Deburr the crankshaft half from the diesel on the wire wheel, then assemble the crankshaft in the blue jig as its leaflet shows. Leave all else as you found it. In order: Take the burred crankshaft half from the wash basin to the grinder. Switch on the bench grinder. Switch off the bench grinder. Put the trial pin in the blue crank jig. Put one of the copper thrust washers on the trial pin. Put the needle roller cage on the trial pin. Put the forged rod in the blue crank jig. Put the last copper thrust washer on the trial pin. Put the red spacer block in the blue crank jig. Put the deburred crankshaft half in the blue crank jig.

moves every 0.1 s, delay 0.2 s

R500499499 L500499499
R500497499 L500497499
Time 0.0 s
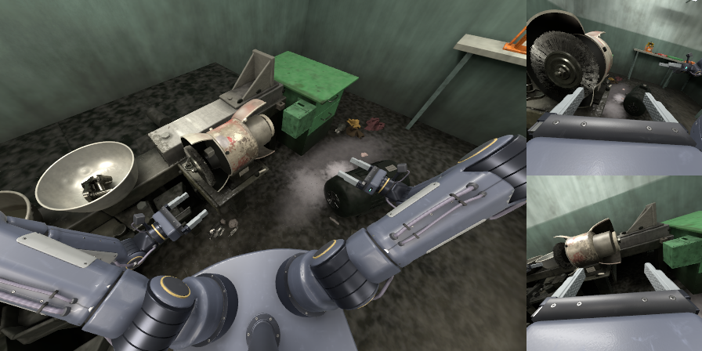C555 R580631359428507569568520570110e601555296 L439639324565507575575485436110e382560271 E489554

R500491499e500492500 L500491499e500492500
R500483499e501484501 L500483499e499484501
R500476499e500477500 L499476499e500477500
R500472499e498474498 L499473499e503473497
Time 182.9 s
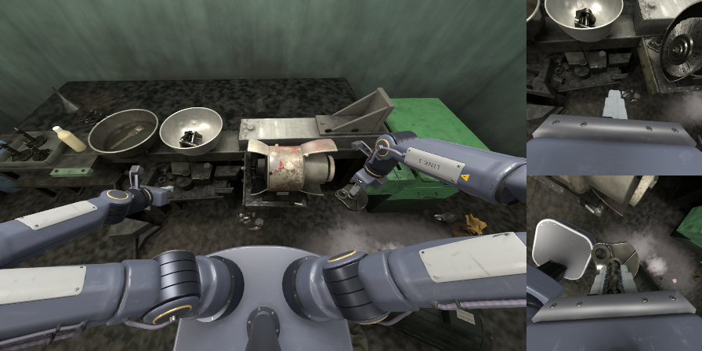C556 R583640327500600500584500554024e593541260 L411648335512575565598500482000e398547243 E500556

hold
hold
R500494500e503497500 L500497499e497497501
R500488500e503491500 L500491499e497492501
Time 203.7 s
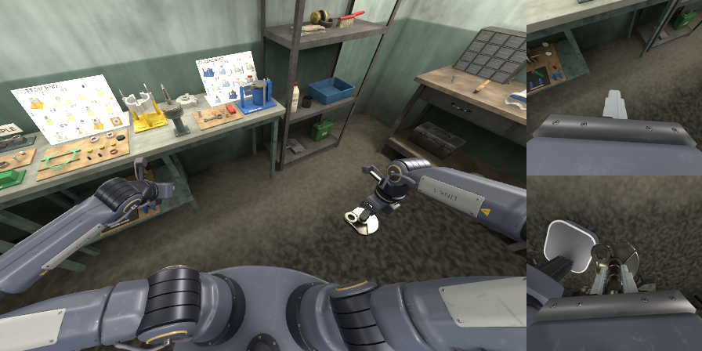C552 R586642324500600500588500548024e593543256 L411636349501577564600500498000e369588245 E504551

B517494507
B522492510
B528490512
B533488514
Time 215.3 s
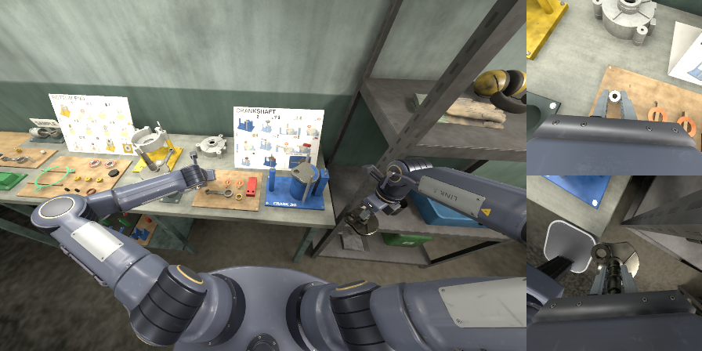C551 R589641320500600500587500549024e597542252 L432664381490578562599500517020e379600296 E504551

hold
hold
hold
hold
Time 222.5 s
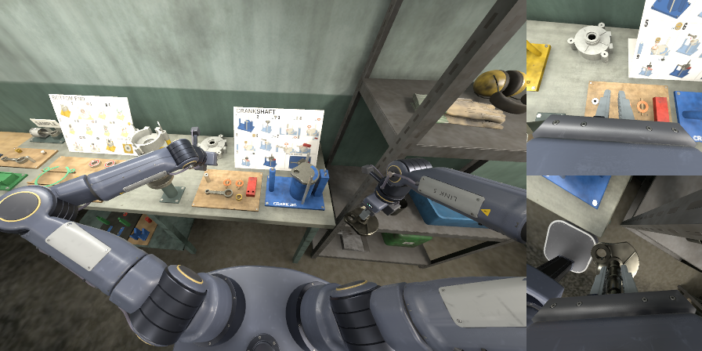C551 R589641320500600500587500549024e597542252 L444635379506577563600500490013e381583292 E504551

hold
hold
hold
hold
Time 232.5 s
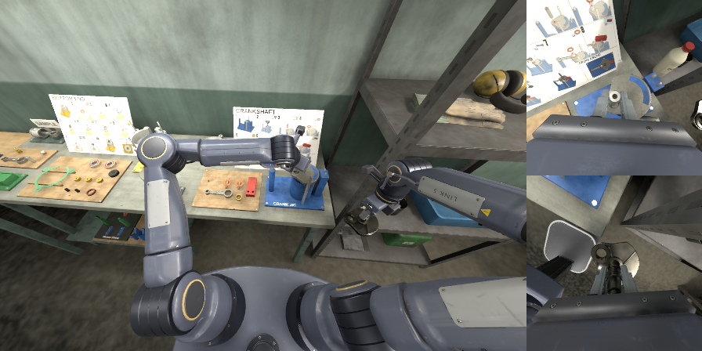C551 R589641320500600500587500549024e596542252 L534627368537577551581500441020e434580331 E504551

hold
hold
hold
hold
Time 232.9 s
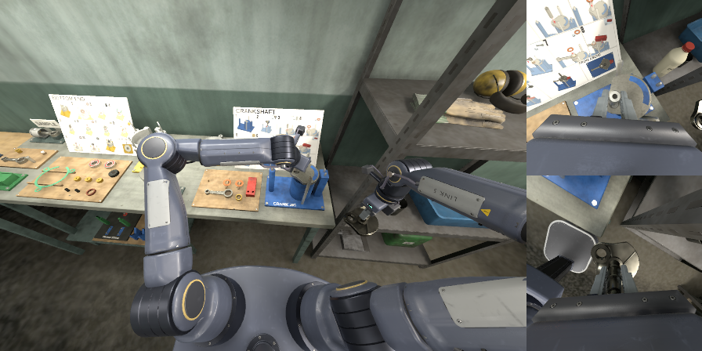C551 R589641320500600500587500549024e596542252 L534627368537577551581500441020e434580331 E504551

hold
hold
hold
hold
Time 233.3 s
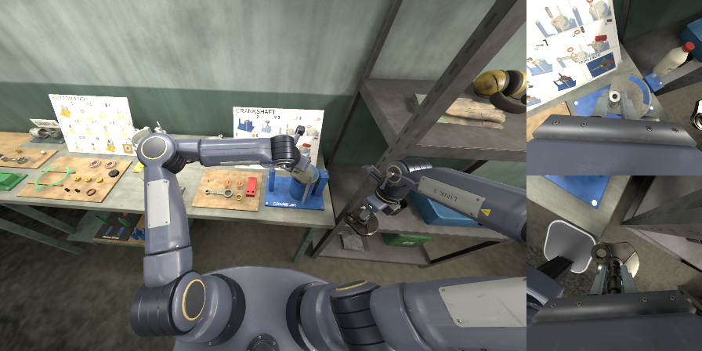C551 R589641320500600500587500549024e596542252 L534627368537577551581500441020e434580331 E504551

hold
hold
hold
hold
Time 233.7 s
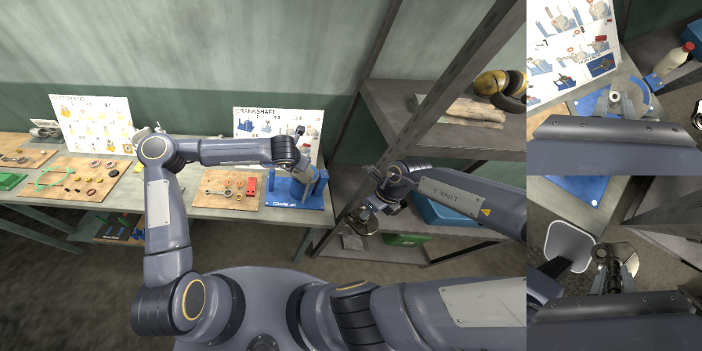C551 R589641320500600500587500549024e596542252 L534627368537577551581500441020e434580331 E504551

hold
hold
hold
hold
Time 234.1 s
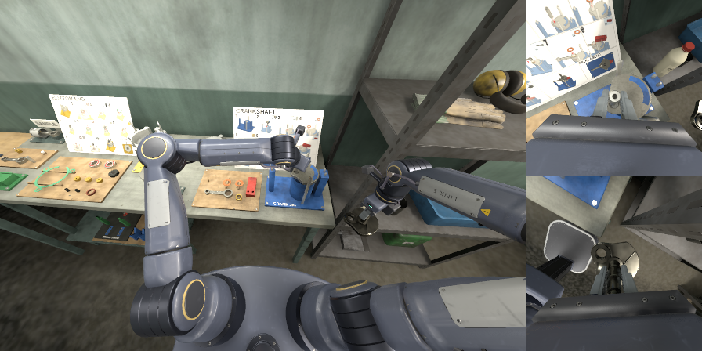C551 R589641320500600500587500549024e596542252 L534627368537577551581500441020e434580331 E504551

hold
hold
hold
hold
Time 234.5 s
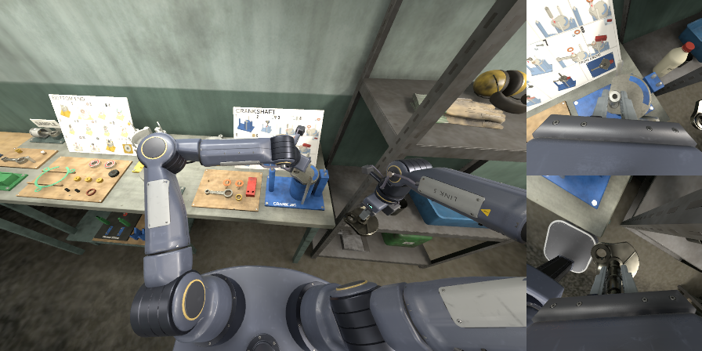C551 R589641320500600500587500549024e596542252 L534627368537577551581500441020e434580331 E504551

hold
hold
hold
hold
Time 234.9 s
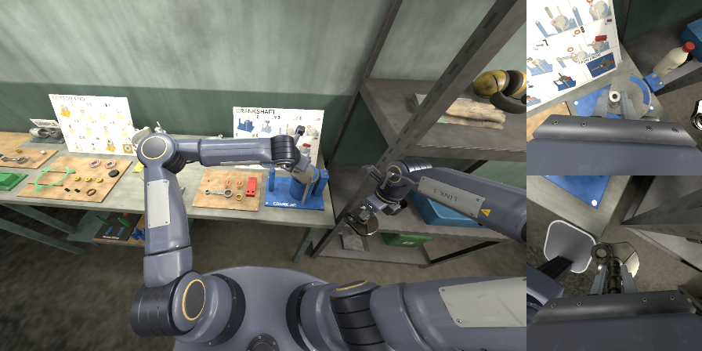C551 R589641320500600500587500549024e596542252 L534627368537577551581500441020e434580331 E504551

hold
hold
hold
hold
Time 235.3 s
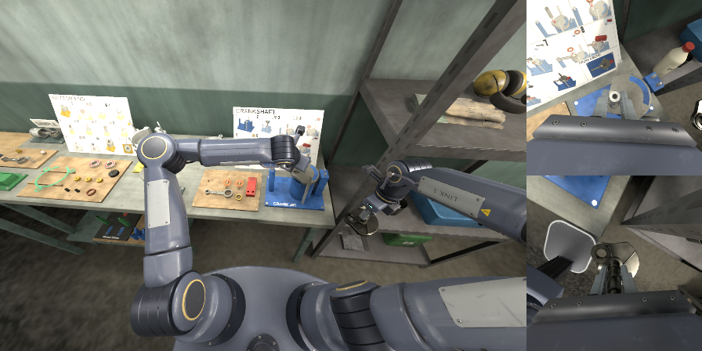C551 R589641320500600500587500549024e596542252 L534627368537577551581500441020e434580331 E504551

L498498498
L498499496
L498500495
L498502496
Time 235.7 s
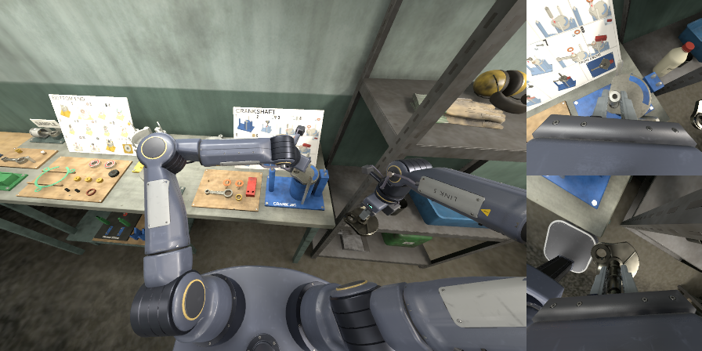C551 R589641320500600500587500549024e596542252 L534627368537577551581500441020e434580331 E504551

L498503498
L499504499
L499504499
L499504498
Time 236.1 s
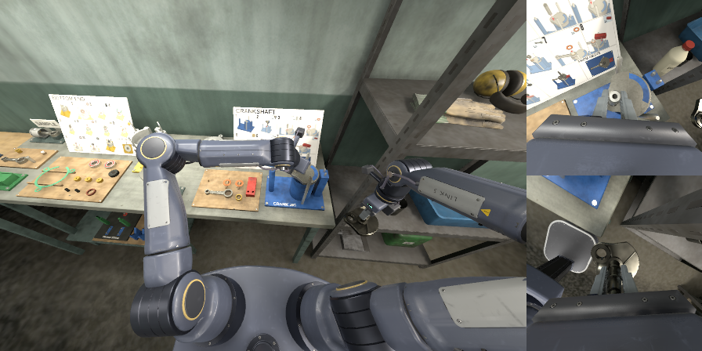C551 R589641320500600500587500549024e596542252 L534628367537577551581500441020e434580331 E504551

L498504499
L498504499
L499504499
L499504498
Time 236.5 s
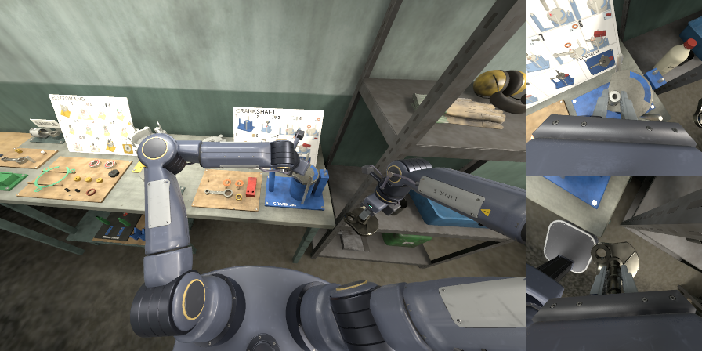C551 R589641320500600500587500549024e596542252 L534630367537577551581500441020e434581331 E504551

L499504498
L499504499
L499503499
hold
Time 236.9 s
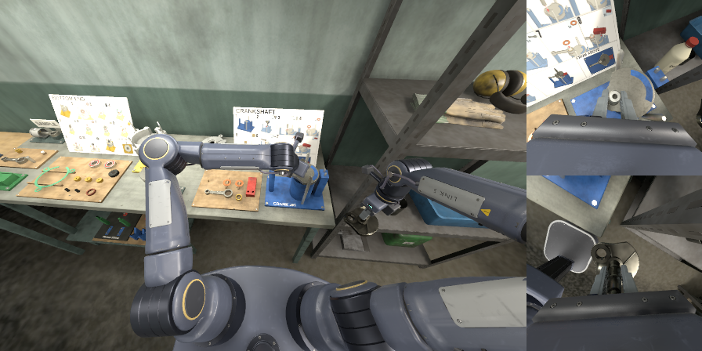C551 R589641320500600500587500549024e596542252 L534633367537577551581500441020e434581332 E504551

hold
hold
L499499499500500500500
hold
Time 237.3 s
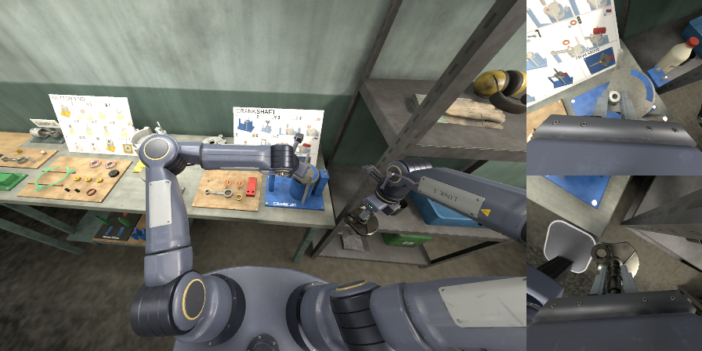C551 R589641320500600500587500549024e596542252 L534633367537577551581500441020e434582332 E504551

hold
hold
L499499499500500500514
L499500499
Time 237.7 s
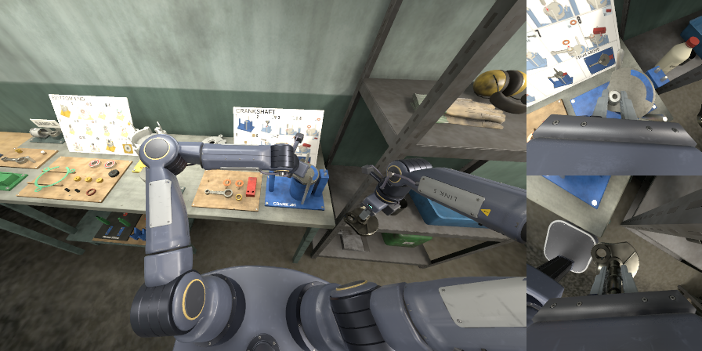C551 R589641320500600500587500549024e596542252 L534633367537577551581500441020e434582332 E504551

L498501499
hold
hold
hold
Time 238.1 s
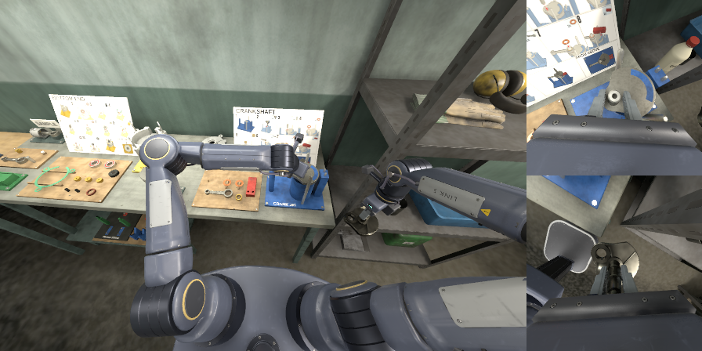C551 R589641320500600500587500549024e596542252 L534633367537577551581501441034e434582332 E504551

L498496498
L496487494
L491478491500500499518
L481475490500499499500
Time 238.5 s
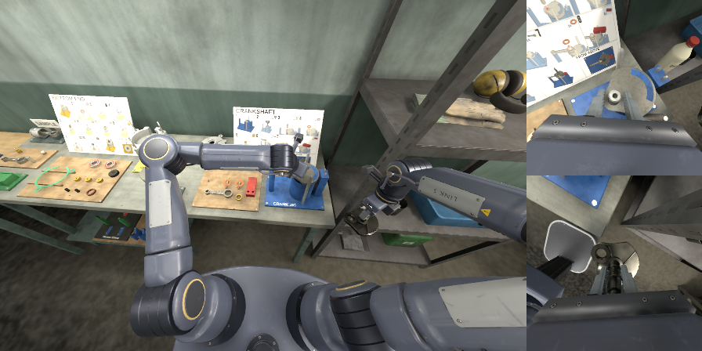C551 R589641320500600500587500549024e596542252 L534633366537577551581500441034e434582332 E504551

L470479492500497500500
L458488497500495500500e467491484
L450497501500493500500e461496482
L446503503500492500500e459499480
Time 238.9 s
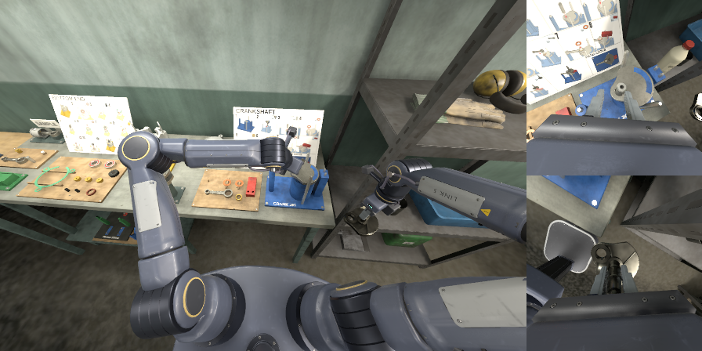C551 R589641320500600500587500549024e596542252 L525624363536577552582500443044e427576327 E504551

L446504504500492500500e461498477
L445507504500492500500e461500475
L449512504499493500500e465503476
L450519505499493500500e468507478
